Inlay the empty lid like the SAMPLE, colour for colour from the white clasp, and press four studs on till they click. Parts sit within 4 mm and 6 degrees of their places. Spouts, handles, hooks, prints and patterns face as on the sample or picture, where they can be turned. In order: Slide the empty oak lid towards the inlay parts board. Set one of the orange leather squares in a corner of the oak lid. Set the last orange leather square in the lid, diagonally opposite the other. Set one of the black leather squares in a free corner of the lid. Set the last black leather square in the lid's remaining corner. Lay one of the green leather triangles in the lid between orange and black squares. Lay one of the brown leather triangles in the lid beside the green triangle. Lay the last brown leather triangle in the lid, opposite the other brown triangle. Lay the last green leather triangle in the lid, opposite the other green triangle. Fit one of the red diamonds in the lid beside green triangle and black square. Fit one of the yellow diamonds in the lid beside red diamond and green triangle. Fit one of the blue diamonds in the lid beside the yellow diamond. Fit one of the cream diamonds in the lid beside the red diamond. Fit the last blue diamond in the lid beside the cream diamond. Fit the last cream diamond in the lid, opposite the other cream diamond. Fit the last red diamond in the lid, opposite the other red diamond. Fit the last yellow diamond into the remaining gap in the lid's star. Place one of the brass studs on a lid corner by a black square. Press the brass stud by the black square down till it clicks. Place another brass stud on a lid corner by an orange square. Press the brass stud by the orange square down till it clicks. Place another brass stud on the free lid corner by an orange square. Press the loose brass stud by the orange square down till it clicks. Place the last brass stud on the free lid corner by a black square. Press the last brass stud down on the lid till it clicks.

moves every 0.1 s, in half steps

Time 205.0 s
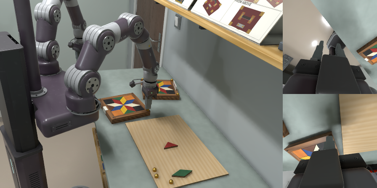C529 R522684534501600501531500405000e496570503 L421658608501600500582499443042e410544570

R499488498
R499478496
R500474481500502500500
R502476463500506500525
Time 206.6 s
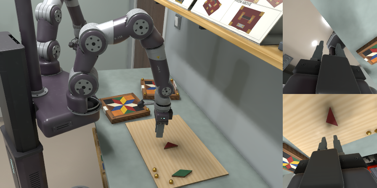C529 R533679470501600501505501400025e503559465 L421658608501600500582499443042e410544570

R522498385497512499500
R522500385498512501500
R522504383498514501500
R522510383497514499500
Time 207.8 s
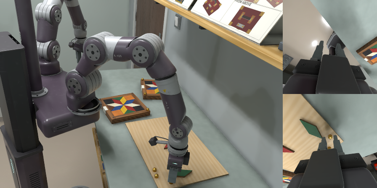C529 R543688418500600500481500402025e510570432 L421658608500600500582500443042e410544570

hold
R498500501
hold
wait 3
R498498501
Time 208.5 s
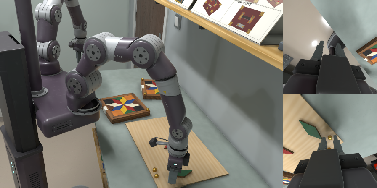C529 R543688418500600500481500402025e510571432 L421658608500600500582500443042e410544570

R497498503
hold
hold
hold
R497502499
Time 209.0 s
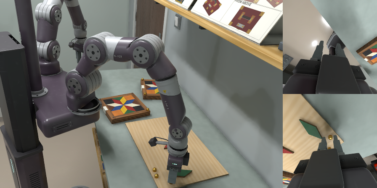C529 R543688418500600500481500402025e510571433 L421658608500600500582500443042e410544570

R497506499
R497508499
R497510499
R497510499
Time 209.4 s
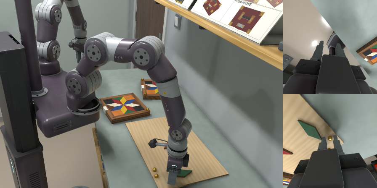C529 R543690418500600500481500402025e511572432 L421658608500600500582500443042e410544570

R497510499
R498508501
R498506501
R500504500
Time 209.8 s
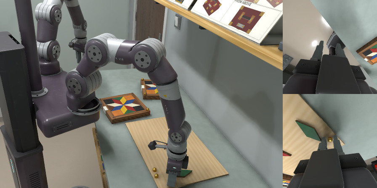C529 R543692418500600500481500402025e512574432 L421658608500600500582500443042e410544570

hold
hold
R497498499499498498484
hold
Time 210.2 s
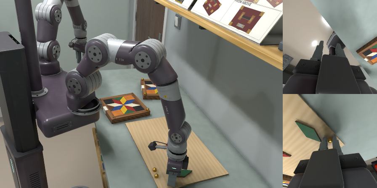C529 R543693418501600500481500402015e512574432 L421658608500600500582500443042e410544570

R498498501500500500500
hold
hold
hold
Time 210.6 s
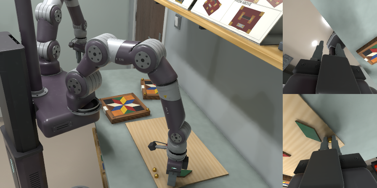C529 R543693418501600500481500402015e512574432 L421658608500600500582500443042e410544570

R497486499
R496474501
R494462515
R489458531
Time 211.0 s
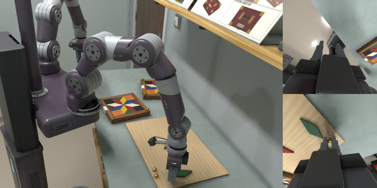C529 R542687420501600500481500402015e510570433 L421658608500600500582500443042e410544570

R484456554
R479458575
R475468593
R471480603
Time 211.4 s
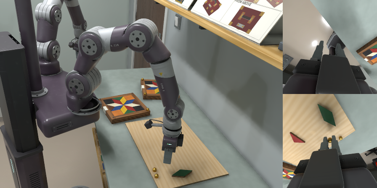C529 R538680436501600499481499402015e506562443 L421658608500600500582500443042e410544570

R471492607
R470498610
R470500610
R471500609
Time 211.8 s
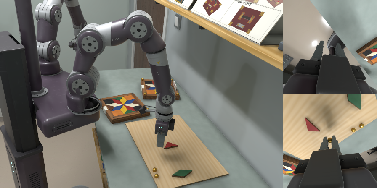C529 R533679459501600499481499402015e503558457 L421658608500600500582500443042e410544570

R471498607
R471498607
R466500606
R459500605
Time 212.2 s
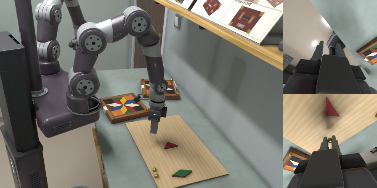C529 R527679481501600499481499402015e500558471 L421658608500600500582500443042e410544570

R444500595e464500556 Le501500502
R430498585
R418498574
R411500568
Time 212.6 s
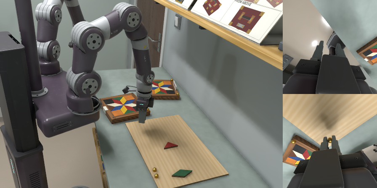C529 R512679499502600500481500402015e492557482 L421658608500600500582500443042e410543570

R404500560
R401500550
R398500541
R401500533501502502500
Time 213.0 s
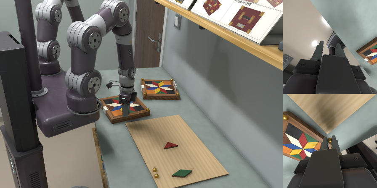C529 R492679509502600500481500402015e480556490 L421658608500600500582500443042e410543570

R415504523
R432512512
R455518505
R475520502
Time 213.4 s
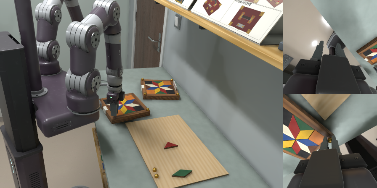C529 R480682512501600500481500402015e472557495 L421658608501600500582500443042e410543570

R489516499
R496510499
R499504498
hold
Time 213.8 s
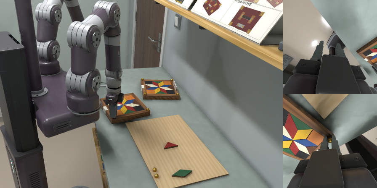C529 R479684512501600500480500402015e472559497 L421658608501600500582500443042e410543570

hold
hold
hold
hold
R501500497
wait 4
R499502498
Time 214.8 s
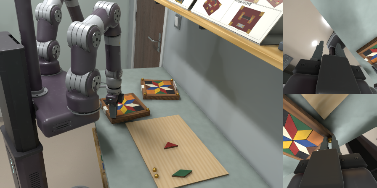C529 R479684512501600500480500402015e473559497 L421658608501600500582500443042e410543570

R499504498
R499506498
R499508496
R499508496
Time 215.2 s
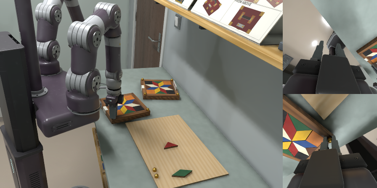C529 R479686512501600500480500402015e473560498 L421658608501600500582500443042e410543570

R501506496
R501502497
hold
hold
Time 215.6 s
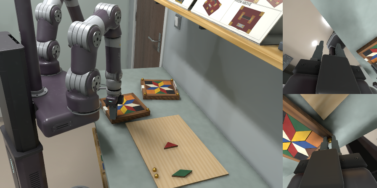C529 R479687512501600500480500402015e473561499 L421658608501600500582499443042e410543570

R499500498503500501510
R499500498503500501508
R501500497500500500500
hold
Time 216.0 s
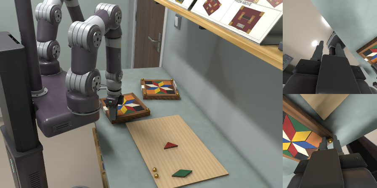C529 R479687512500600501480501402023e474561499 L421658608501600500582500443042e410543570

R499494498
R499484496
R499478496
R497480499
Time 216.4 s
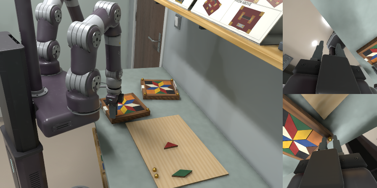C529 R479684512500600501481501402023e473559497 L421658608501600500582500443042e410543570

R497488499
R497494499
hold
hold
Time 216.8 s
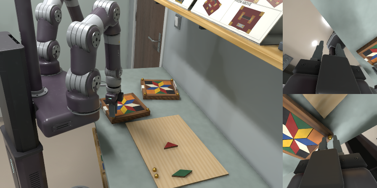C529 R479683512500600501481501402023e472558496 L421658608501600500582500443042e410543570

R501498497500500500477
hold
hold
R499500496
hold
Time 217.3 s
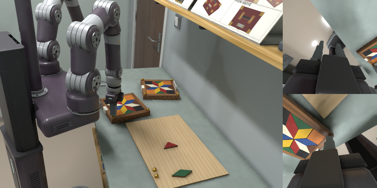C529 R479683512500600501480501402000e472557496 L421658608501600500582500443042e410543570

R499504498
R499508498
R499510498
R499510498
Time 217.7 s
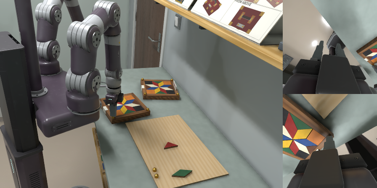C529 R479684512500600501480501402000e472558497 L421658608501600500582499443042e410543570

R499516498
R499520498
R499520498
hold
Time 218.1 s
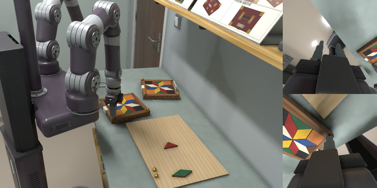C529 R479684512501600501480501402000e473559497 L421658608501600500582499443042e410543570

hold
R499510498
R499500498
R499490498
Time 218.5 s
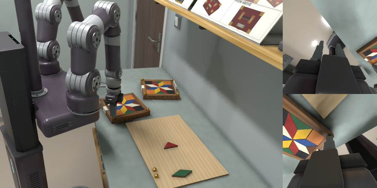C529 R479684512500600500480501402000e472559497 L421658608500600500582500443042e410544570

R503480497
R513476494500498500500
R528478488500496500524
R553486482500494500500
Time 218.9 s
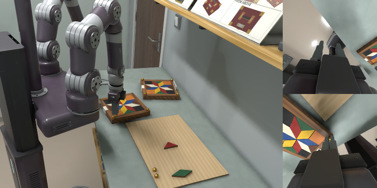C529 R483680511500600501482501402021e473555494 L421658608501600500582499443042e410543570

R573494473500494500500
R588500462500494500500
R593500450500494500500
R593500437499494498500
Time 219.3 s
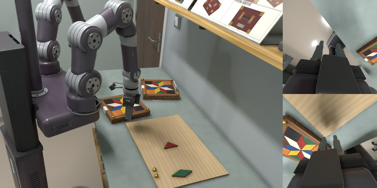C529 R501679503499600501487501401024e484556488 L421658608501600500582499443042e410543570

R590498429499494498500
R583498421499492498500
R575500416499492498500
R568500409499494496500
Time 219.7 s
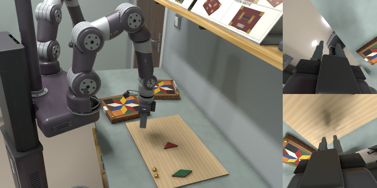C529 R517679486499600502492502400024e494556477 L421658608501600500582499443042e410543570

R563500405497494497500
R553498400497494499500
R543500397497492499500
R535500391497492499500
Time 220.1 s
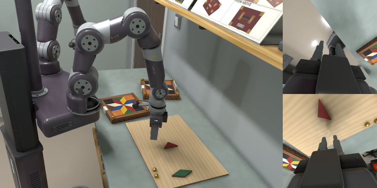C529 R528680466500600501497501400024e501557464 L421658608501600500582499443042e410543570

R523500389497494499500
R513502388497494499500
R502510387497494499500
R498516389497494499500
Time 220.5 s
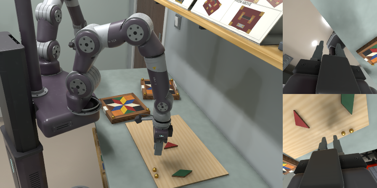C529 R530681443500600501501501400024e503559450 L421658608501600500582499443042e410543570

R496518394497492499500
R496520413497492499500
R498522431497494499500
R499522454497496499500
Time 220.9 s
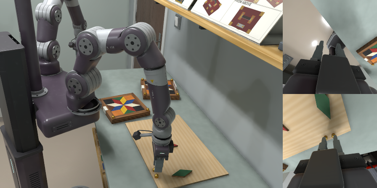C529 R530685426501600501506501400024e504563438 L421658608501600500582500443042e410543570

R497520472498496501500
R498516488498496501500
R499510496
hold
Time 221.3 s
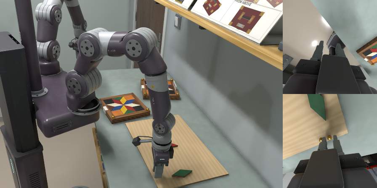C529 R529689424500600500508500400024e505566435 L421658608500600500582500443042e410543570

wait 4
R498498501
hold
hold
R498500501
hold
hold
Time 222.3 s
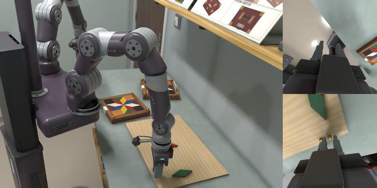C529 R529689424501600500508500400024e505566435 L421658608500600500582500443042e410543570

R497502499
R497508499
R497510499
R498510501
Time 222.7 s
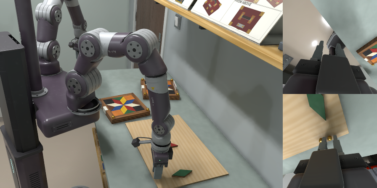C529 R529690424501600500508500400024e506568434 L421658608500600500582500443042e410543570

R498510501
R498508501
R497506499
R499506498
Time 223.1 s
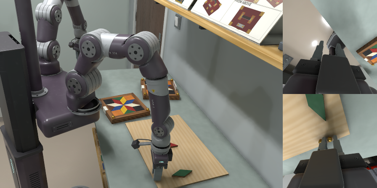C529 R529692424500600500508500400024e507569434 L421658608500600500582500443042e410543570

hold
hold
R498498501498500501485
hold
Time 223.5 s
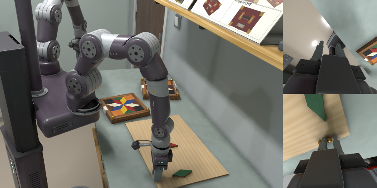C529 R529693424500600500508500400024e507570434 L421658608500600500582500443042e410543570

hold
hold
hold
hold
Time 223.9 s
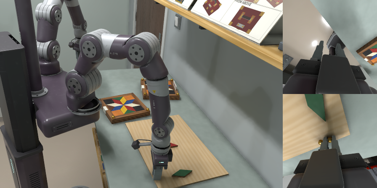C529 R529693424500600499508499400015e507570434 L421658608500600500582500443042e410543570

hold
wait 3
R498486501
R499474503
R500464513502498499500
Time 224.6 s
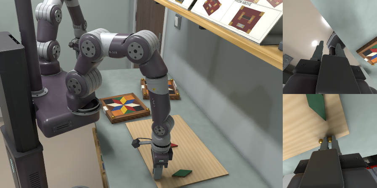C529 R529690424500600499508499400015e506568435 L421658608500600500582500443042e410543570

R500460530502496499500
R502456554500494500500
R500458576500492500500e478468558 Le501500502
R500468595500490500500
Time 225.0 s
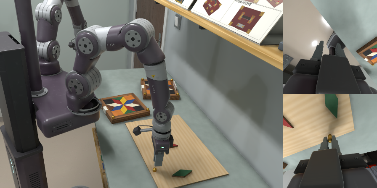C529 R530682434501600499512499401015e502561443 L421658608500600500582500443042e410543570

R502480605502490499500
R504490611503490501500
R504496611503490501500
R497500609503492501500
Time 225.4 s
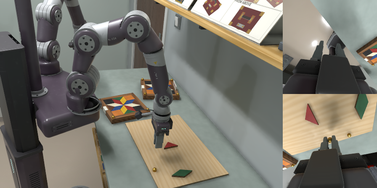C529 R531679457501600498519498402015e501558457 L421658608500600500582500443042e410543570

R489500609502492499500
R480500608502490499500
R471500607503490501500
R466500606504492501500
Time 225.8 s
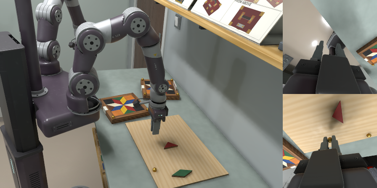C529 R528679479501600498525498403015e499558471 L421658608500600500582500443042e410543570

R466500605504492501500
R466500605503490501500
R466500605503490501500
R466500606503490501500
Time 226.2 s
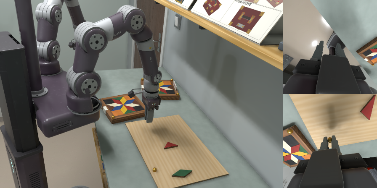C529 R521680501501600499531499405015e495559484 L421658608500600500582500443042e410543570

R468498606503492501500
R466498605503492501500
R466500605503490501500
R468500606503490501500
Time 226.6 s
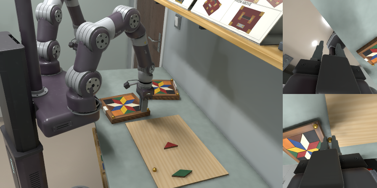C529 R515679523501600499537499407015e490562497 L421658608500600500582500443042e410543570

R469500608502490499500
R468500606502492499500
R468500606503492501500
R470498605503490501500
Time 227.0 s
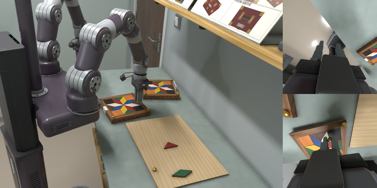C529 R508679546501600499543499410015e486568508 L421658608500600500582500443042e410543570

R470500605503490501500
R472500604503490501500
R474500598503492501500
R477506582502492499500
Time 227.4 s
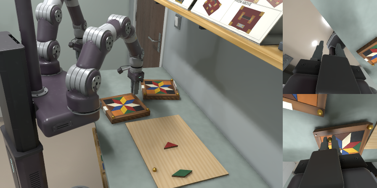C529 R503679567500600499549499413015e482576519 L421658609500600500582500443042e410543570

R481512563502490499500
R488516540502492499500
R493518522503494501500
R497516510
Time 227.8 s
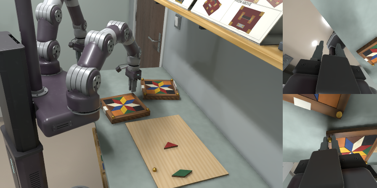C529 R500683577500600500554500416015e480584524 L421658609501600500582500443042e410543570

R499510503
R499506498
hold
hold
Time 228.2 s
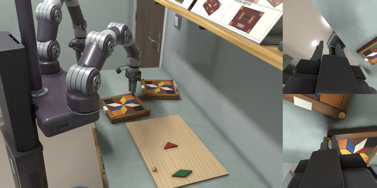C529 R500685578500600500554500416015e481585525 L421658608501600500582499443042e410543570

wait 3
R501496496
R502496493
hold
hold
